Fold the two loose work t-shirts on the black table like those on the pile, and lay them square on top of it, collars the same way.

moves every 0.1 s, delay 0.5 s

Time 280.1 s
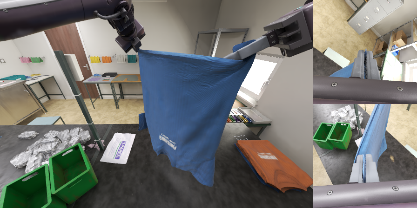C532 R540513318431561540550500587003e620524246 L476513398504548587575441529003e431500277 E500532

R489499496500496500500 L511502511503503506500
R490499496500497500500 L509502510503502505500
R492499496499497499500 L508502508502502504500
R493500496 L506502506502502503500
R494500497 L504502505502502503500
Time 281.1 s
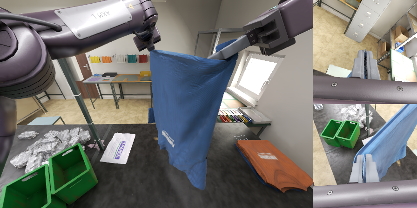C532 R531513318428562531540500592003e617521250 L491512411505540592591460513003e450506284 E500532

hold
B500496498
B501489494
B502482490
B503475487
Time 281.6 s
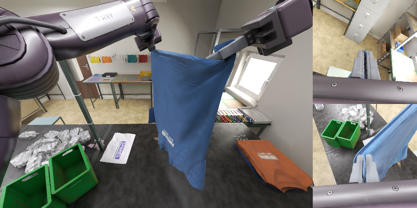C532 R530513318427561531539500592003e618521250 L491512412505539592591461512003e451506285 E500532

B503469483
B503463480
L503503500 B504458478
B505454476
B504451473
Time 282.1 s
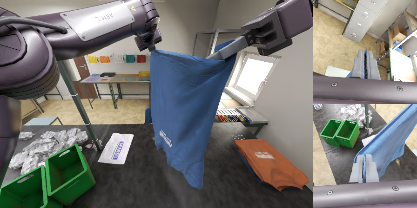C532 R530513318428562531539500592003e621521250 L492512412505539592591461512003e455506286 E500532

B504449472
B505446471
B505445470
B504444469
B504445470
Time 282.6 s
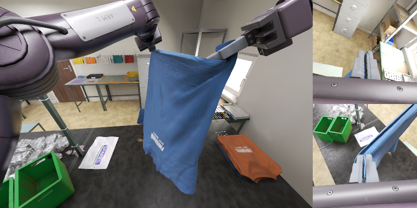C532 R530513318427562531539500592003e621521249 L492512412505539592591461512003e455506285 E500532

B505446471
B505448472
B505452474
B504456476
B504460479
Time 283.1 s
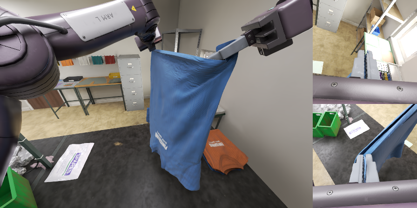C532 R530513318427561531539500592003e618521250 L492512412505539592591461512003e451506284 E500532

B503465481
B503471484
B502478488
B502484491
B501490495
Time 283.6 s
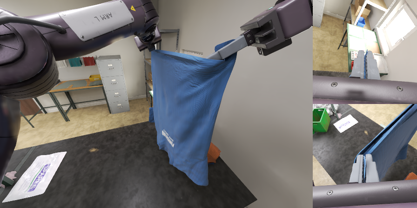C532 R529513318427561531539500592003e616521250 L491512412505539592592461512003e449506284 E500532

hold
hold
hold
hold
hold
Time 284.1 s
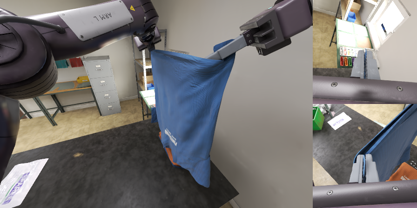C532 R529513318427561531539500592003e616521251 L491512412505539592592461512003e449506285 E500532

hold
hold
hold
hold
hold
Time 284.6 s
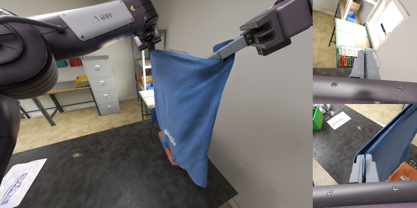C532 R530513318428562531539500592003e618521250 L491512412505539592591461512003e451506285 E500532

R497499498500500500500 L497499497500500500500
hold
hold
hold
hold
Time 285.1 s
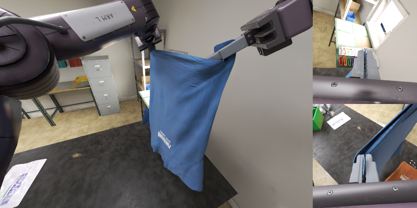C532 R530513318427561531539500592003e617521250 L491512412505539592592461512003e450506285 E500532

hold
hold
L497503500
hold
hold
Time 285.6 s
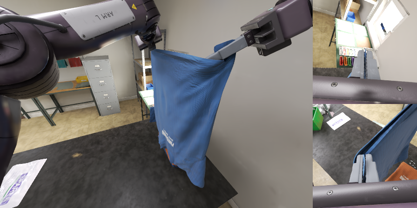C532 R530513318427561531539500592003e617522250 L492511411505539592592462512003e451506284 E500532

hold
hold
hold
hold
hold
